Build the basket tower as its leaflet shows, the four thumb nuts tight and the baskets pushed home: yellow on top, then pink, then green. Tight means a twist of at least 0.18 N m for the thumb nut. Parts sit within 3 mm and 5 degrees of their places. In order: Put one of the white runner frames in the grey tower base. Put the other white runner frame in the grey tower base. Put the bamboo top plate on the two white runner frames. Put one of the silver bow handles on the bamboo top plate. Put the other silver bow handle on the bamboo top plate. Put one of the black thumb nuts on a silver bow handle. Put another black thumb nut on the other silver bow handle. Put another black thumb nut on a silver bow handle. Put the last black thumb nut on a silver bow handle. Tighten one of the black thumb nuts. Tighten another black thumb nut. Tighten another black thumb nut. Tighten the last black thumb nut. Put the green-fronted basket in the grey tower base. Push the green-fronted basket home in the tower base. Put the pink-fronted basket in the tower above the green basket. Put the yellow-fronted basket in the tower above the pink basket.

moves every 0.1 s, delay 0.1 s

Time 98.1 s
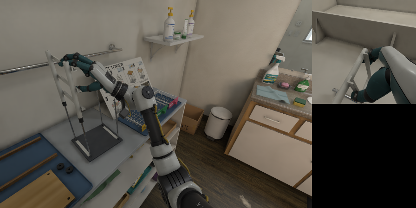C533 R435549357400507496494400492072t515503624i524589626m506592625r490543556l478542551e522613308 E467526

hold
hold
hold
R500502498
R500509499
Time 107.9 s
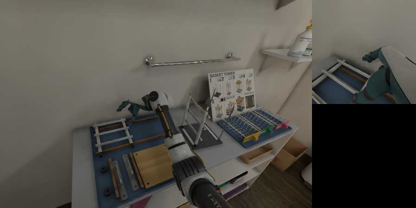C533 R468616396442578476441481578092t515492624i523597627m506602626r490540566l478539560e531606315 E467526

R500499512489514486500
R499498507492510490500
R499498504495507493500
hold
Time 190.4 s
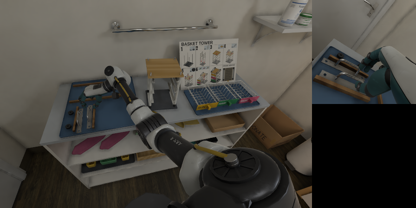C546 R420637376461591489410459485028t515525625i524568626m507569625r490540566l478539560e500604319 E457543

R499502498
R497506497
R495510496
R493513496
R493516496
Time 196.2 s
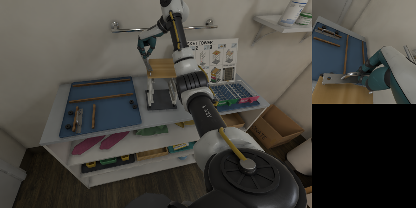C546 R491583409489599499401489512000t515541624i524549625m506550624r490543556l478542551e530574340 E457543

R504503499
R500502498
hold
hold
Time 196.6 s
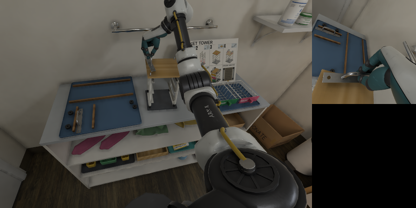C546 R494584410490599498401490513000t515541624i524549625m506550624r490543556l478542551e532574340 E457543

hold
hold
hold
R501498497t504511496
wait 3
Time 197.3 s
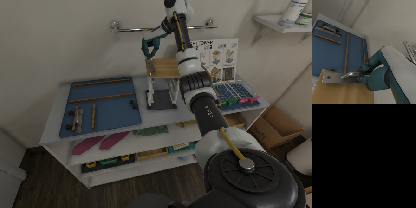C546 R494584409490599498401490513000t515541624i524549625m506550624r490543556l478542551e533575340 E457543

R500498498500501500500
R499498498500503500500
R500499498499504500500
R500500497498506499500
R500501497497507498500
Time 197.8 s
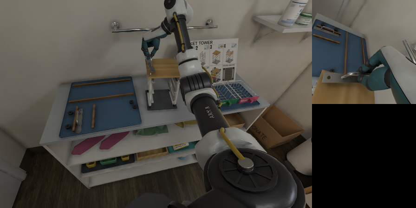C546 R494584409490599498402490516000t515541624i524549625m506550624r490543556l478542551e533575340 E457543

R500502498498507498500
R500501498498506499500
R500501498498506499500
R500500498498505499500
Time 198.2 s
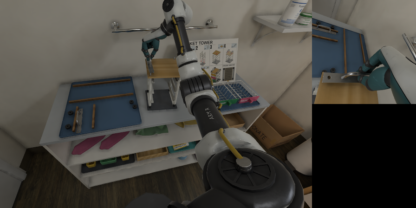C546 R494586409492600495404493526000t515541624i524549625m506550624r490543556l478542551e534577339 E457543

R500499498499503499500
hold
R500498497500501500500
hold
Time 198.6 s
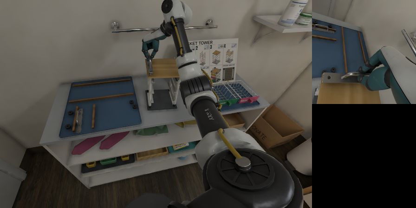C546 R494586409493600494405495531000t515541624i524549625m506550624r490543556l478542551e534578339 E457543

R500498498
hold
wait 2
R500498498t505512496i497492497
R500499499
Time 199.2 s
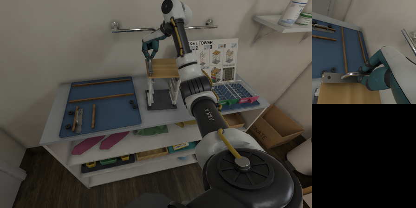C546 R494586409492600494405495531000t515541624i524549625m506550624r490543556l478542551e534578339 E457543

R500500499
R499500498
R500501498
R500502498
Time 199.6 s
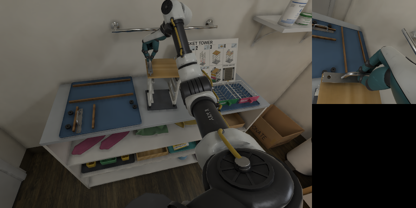C546 R494587409492600494405495531000t515541624i524549625m506550624r490543556l478542551e534579339 E457543

R500504498
R500504498
R500504498
R500503498
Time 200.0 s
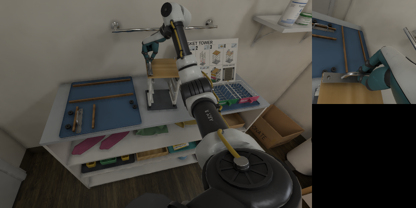C546 R494589409492600494405495531000t515541624i524549625m506550624r490543556l478542551e535580338 E457543

R500503498
R501502498500500500500
R500501498
R500500498
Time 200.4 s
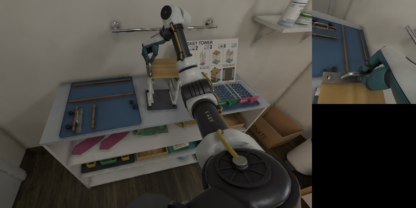C546 R494591409492600494405495531000t515541624i524549625m506550624r490543556l478542551e535581338 E457543

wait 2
Rt504509497i498494498m500498499
Rt501503499i499498499m500499499
Rt500499500i500501500m500501500
Rt500497500i500503501m500503500
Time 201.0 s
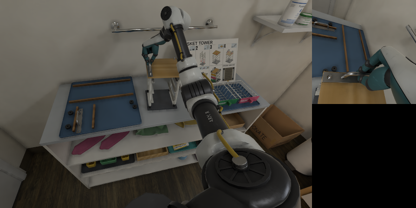C546 R494592409492599494405495531000t515541624i525549625m506550624r490543556l478542551e536581338 E457543

Rt501496500i501509502m500506500
Rt501486500i501518500m500515501r500498504l500499504
Rt500487500i500518499r500499504l500499503
Rt500492500i499512499m500510501r500498507l501498506
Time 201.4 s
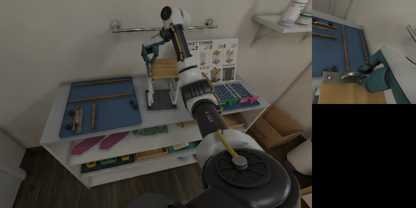C546 R494592409492599493405495531006t515535624i525556627m506556624r490542557l478541551e535581338 E457543

Rt500499500i499504499l500500503
Rt500501500r500500504l500501503
Rr500500502l500500502
R500495498r500500502
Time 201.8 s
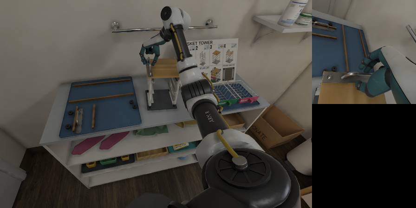C546 R494592409492599493405495531024t515527624i524567625m506566625r490541563l478540557e535581338 E457543

R501491499
R501485499r500500502l501500501
R501481499l501500501
R501478499
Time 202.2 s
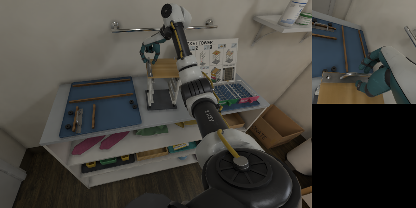C546 R494589409492599493405495531024t515527624i524566625m506566625r490540565l478540558e535579339 E457543

R501479499l500499501
R501484499
R501489499
R500493498
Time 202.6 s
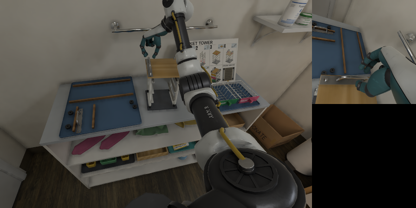C546 R495582410492599493405495531024t515527624i524566625m506566625r490541566l478539560e532575340 E457543

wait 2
R500498498
hold
R498497497t500498500i500502500m500502500
R493496495500499500500
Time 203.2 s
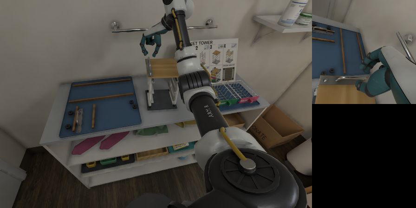C546 R495581410492599493405495531024t515527624i524566625m506566625r490541566l478539560e532574340 E457543

R485494492501498500500
R475492489502497500500
R466493486502495500500
R459497483501494501500
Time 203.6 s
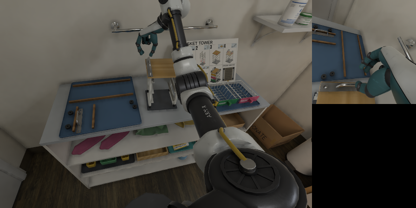C546 R489579408493600494404494529028t515525624i524568625m506568625r490541566l478539560e528575340 E457543

R456503482501493502500
R457510483500493502500
R459517484500492503500
R461523485499492503500
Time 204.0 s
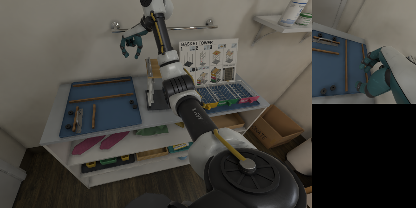C546 R472581402491599495402492520028t515525624i524568625m506568625r490541566l478539560e518578338 E457543

R463527485499493504500
R464528485499493505500
R465531484499493505500
R465532484500493505500
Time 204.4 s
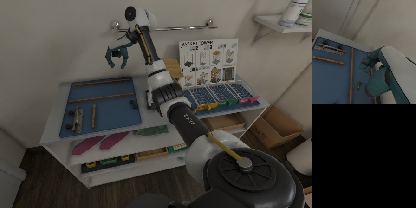C546 R456592396487599492401487509028t515525624i524568625m506568625r490541566l478539560e511584335 E457543

R466533483500493505500
R466534482500493506500
R466534481500494507500
R467534479500495507500
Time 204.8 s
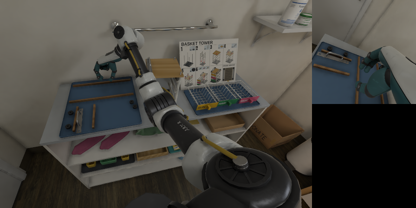C546 R442606390481598490402480499028t515525624i524568625m506568625r490541566l478539560e505591330 E457543

R467533478500495507500
R467533477501495506500
R466532475501495507500
R466530474502496507500
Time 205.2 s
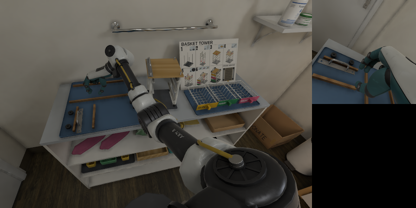C546 R427621382472595488405471492028t515525624i524568625m506568625r490541566l478539560e500598324 E457543

R469527475502496507500
R472524476502497506500
R478518481502498505500
R484512486502499504500
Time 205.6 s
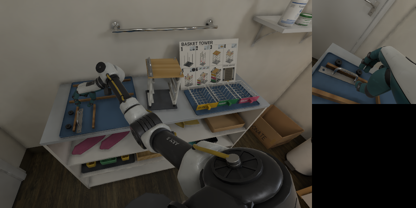C546 R414633372464593488408463486028t515525624i524568625m506568625r490541566l478539560e495603317 E457543

R491505491
R497502495
hold
R500498499
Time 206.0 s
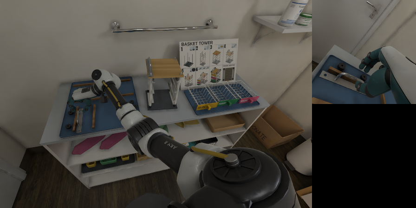C546 R410637369461592489410460484028t515525624i524568625m506568625r490541566l478539560e493605314 E457543

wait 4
R500498499
hold
hold
R499501498
R497505498
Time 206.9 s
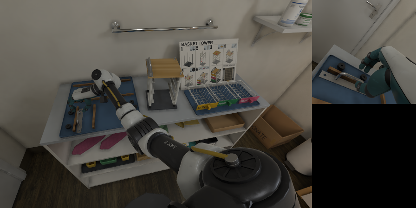C546 R409637369461592489410460484028t515525624i524568625m506568625r490541566l478539560e493605314 E457543

R494510497
R493514497
R493516496
R493514496
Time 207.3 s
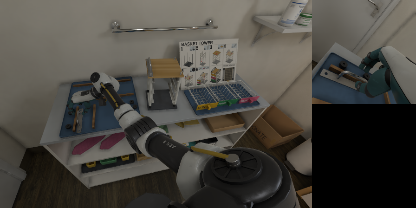C546 R407642368461592489410460484028t515525624i524568625m506568625r490541566l478539560e491604314 E457543

R495510497
R497506497
R499502498
hold
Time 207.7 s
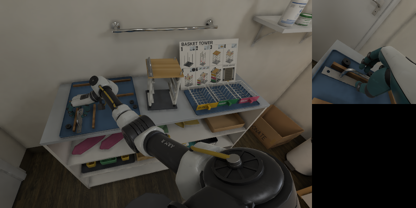C546 R405646368461592489410460484028t515525624i524568625m506568625r490541566l478539560e489602314 E457543

R500498499
Rt500505500i500496500m500495500
hold
Rt500505500i500496500m500495500
Rt500504500i500496500m500495500
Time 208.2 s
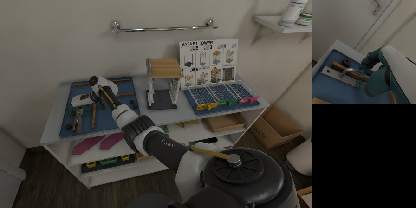C546 R405647368461592489410460484021t515529624i524566625m506565625r490541566l478539560e489602314 E457543

Rt500504500i500496500m500495500
Rt500504500i500496500m500495500
Rt500504500i500495500m500495500
Rt500504500i500495500m500495500
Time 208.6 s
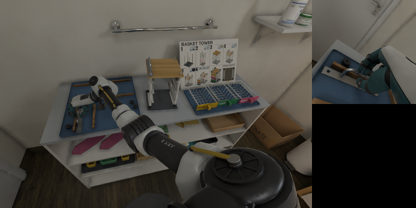C546 R405647368461592489410460484012t515533624i524561625m506559625r490541566l478539560e489602314 E457543

Rt500504500i500495500m500495500
Rt500504500i500495500
Rt500499500i500495500m500500499
Rt500502499i500497500m500498499
